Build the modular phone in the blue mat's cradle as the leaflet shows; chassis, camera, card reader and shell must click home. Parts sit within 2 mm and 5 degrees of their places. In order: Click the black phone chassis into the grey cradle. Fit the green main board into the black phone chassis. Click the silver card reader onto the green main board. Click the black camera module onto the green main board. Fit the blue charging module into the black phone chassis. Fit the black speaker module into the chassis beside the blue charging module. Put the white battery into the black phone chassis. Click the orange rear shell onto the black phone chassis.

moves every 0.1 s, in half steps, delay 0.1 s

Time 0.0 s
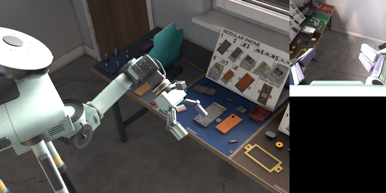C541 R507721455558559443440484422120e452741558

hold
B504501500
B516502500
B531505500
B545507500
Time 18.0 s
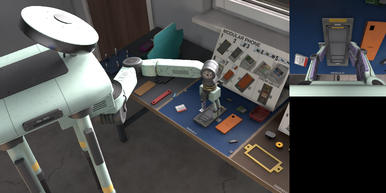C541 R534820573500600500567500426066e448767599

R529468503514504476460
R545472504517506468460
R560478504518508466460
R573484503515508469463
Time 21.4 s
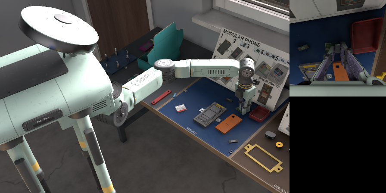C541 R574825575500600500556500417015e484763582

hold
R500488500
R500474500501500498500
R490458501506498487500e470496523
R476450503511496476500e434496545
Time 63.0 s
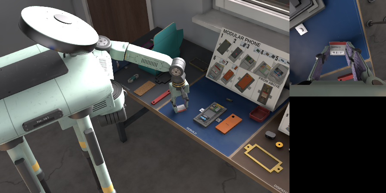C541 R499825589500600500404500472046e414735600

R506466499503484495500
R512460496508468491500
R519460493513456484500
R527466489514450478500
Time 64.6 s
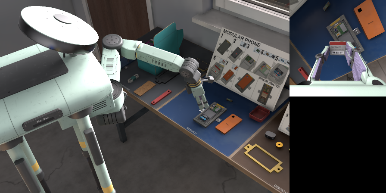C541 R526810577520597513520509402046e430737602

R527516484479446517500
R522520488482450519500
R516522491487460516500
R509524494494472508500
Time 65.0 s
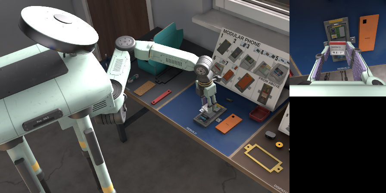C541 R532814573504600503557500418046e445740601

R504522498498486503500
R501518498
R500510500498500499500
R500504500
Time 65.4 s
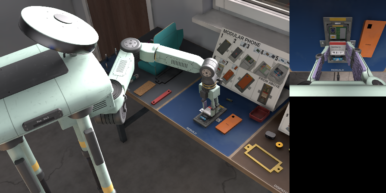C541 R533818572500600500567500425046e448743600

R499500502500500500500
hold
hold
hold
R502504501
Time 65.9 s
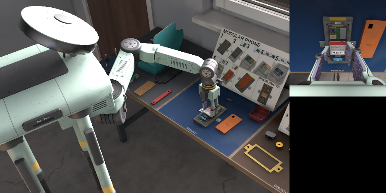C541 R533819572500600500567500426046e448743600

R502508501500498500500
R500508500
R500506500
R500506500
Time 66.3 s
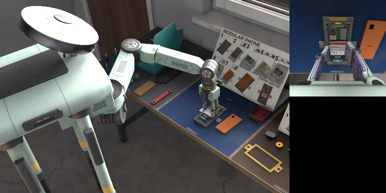C541 R533820573500600500567500426046e448744600

R500506500
R500506500
hold
hold
R500502500500500500510
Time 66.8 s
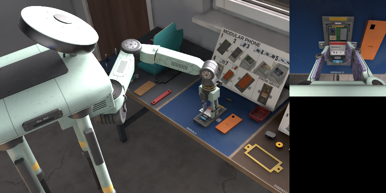C541 R533821573500600500567500426046e448744600

R500502500500500500506
hold
hold
R500494500
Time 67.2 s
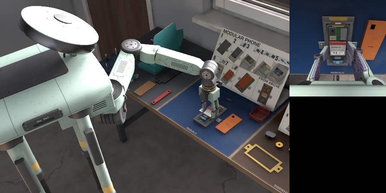C541 R533821573500600500567500426052e448744600

R500486500
R505476496503502495500
R516470491508502484500
R531470482514502476517
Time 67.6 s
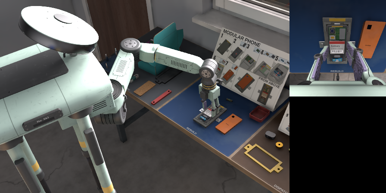C541 R534818572503600501567499426052e448743600

R549476473514504471500e506496499
R564486461511504476500
R573498455503504492500
R566510458493506510500
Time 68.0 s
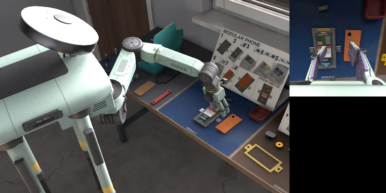C541 R547814564520598509564494423069e455742598

R552520465488504526500
R537524474488502528500
R521526483490502522500
R510526492494502513500
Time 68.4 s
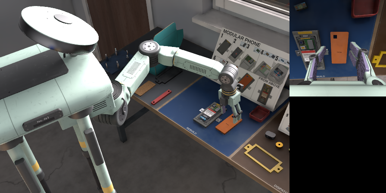C541 R556818558504600502563499422069e469744593

R503520499
R500514500
hold
R500502500
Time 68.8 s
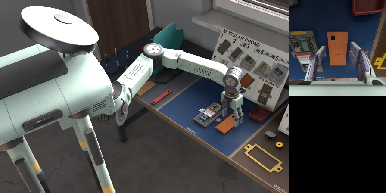C541 R556822558500600500562500422069e473747591

hold
hold
R500508500
R502516501
R502518501
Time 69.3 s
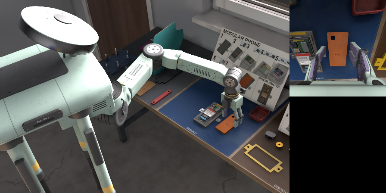C541 R556823558500600500562500422069e473747591

R500514500
R500508500
R500504500
hold
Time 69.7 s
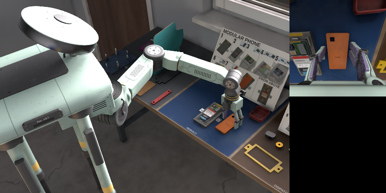C541 R556826558500600500562500422069e474749591

R500500500500500500480
hold
hold
hold
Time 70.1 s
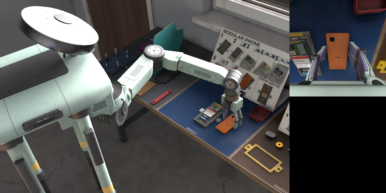C541 R556826558500600500562500422059e474749591

hold
hold
hold
hold
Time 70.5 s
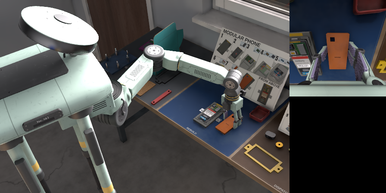C541 R556826558500600500562500422058e474749591

hold
hold
R500490500
R499478502
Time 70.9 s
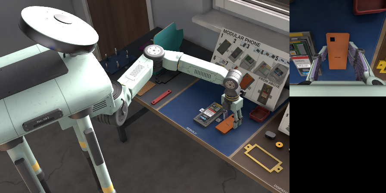C541 R556825558500600500562500422058e474749591

R494462506503498492500
R487452513507498483500
R474452528512498472500
R461458541514496468500
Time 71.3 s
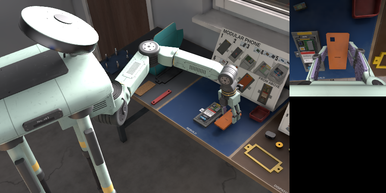C541 R555817560509599504563497422058e469745593

R445472550
R436488556501496503500
R444506552492496519500
R456518538486496529500
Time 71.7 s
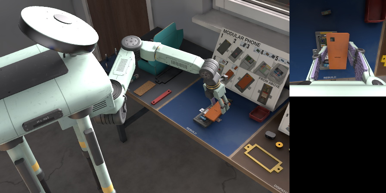C541 R542812571517598508565495424058e450740600

R470524523487498527500
R484526513491498521500
R494524506
R497520501
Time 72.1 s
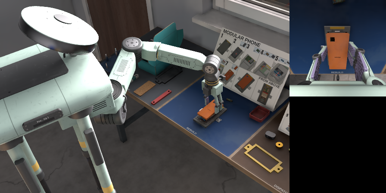C541 R537817576500600500567500426058e450742600

hold
R500502500
hold
hold
R500506500
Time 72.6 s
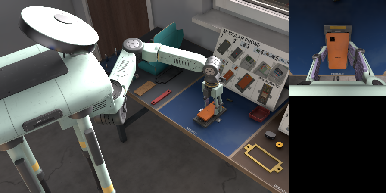C541 R537819576500600500567500426058e451743600

R500512500
R500514500
R500516500500502500500
R500516500
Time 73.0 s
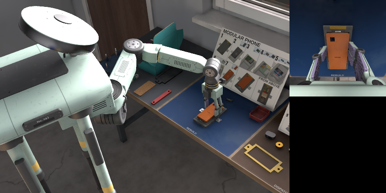C541 R537821576500600500567500425058e451744600

R500522500500500500500
R500530500
R500536500
R500540500
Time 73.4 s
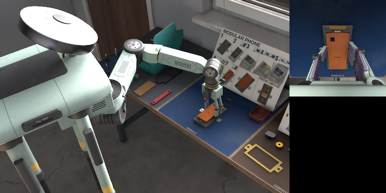C541 R537822576500600500566500425058e452744600

R500544500
R500546500
R500542500
R500522500
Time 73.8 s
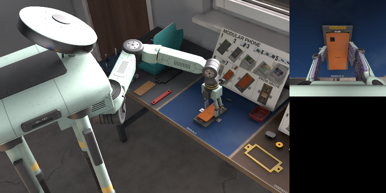C541 R537822576501600500567499425058e451745600

R500502500
R500496500e503502499
hold
hold
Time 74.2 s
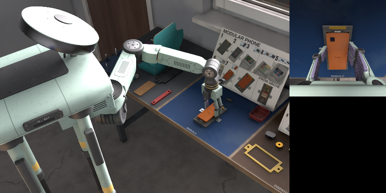C541 R537822576501600500567499425058e450745600

hold
hold
R500496500501500503510
R500496500501500503508
hold
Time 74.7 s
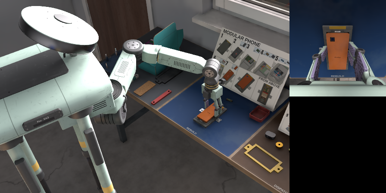C541 R537821576501600500567500425062e451745600

R500500500
R500500500
R500496500
R500490500
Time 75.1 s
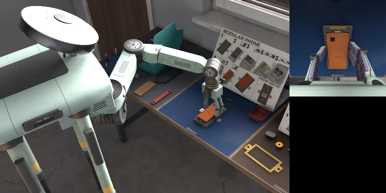C541 R537821576500600500567500425066e451744600

R500482500
R495470497502500497534
R486456493506500487500
R477444487512500479500
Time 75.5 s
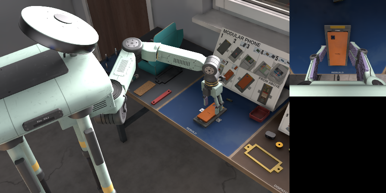C541 R536814575504600502566499425071e448741600

R471432483515500474500
R469426482516500472500
R469426482516500472500
R472432484515500477500
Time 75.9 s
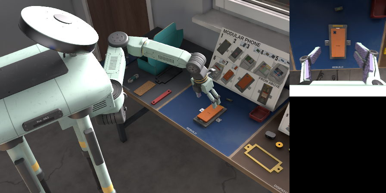C541 R529799571525596514566494425100e433731601

R477444487512500482500
R483460489507500486500
R490476493504500491500
R495486497503500495500
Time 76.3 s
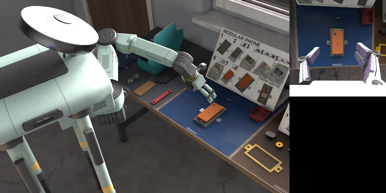C541 R525789569536591521565492425100e424727600

hold
hold
hold
hold
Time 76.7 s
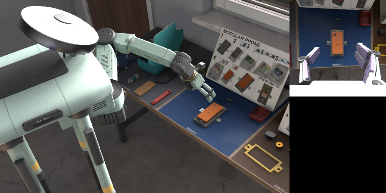C541 R525788569536591522565492424100e424726600

hold
hold
hold
hold
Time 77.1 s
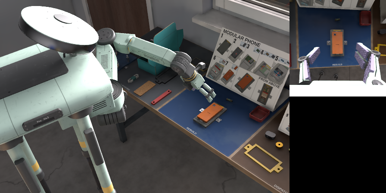C541 R525788569536591521565492424100e424726600

hold
hold
hold
hold
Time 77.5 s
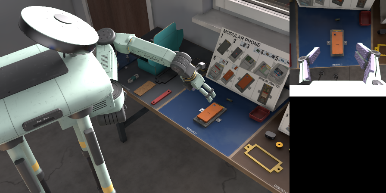C541 R525788569536591521565492424100e424726600

done
